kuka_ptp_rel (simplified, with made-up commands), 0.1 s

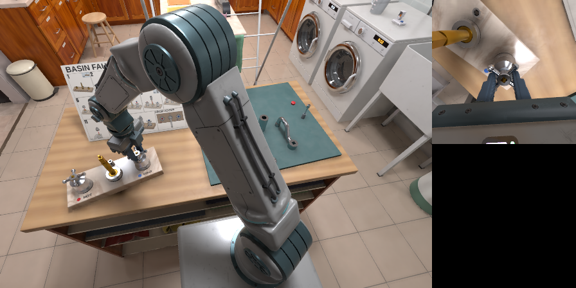R joints -33 29 12 105 -8 47 -12, 425 331 107, 0 -1 -100, 87 -49 0, 29. Torso joints 540. Base. Camera -4 137 682, 58 -11 -80, -19 -98 0

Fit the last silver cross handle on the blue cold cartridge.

GRIP(0.3)
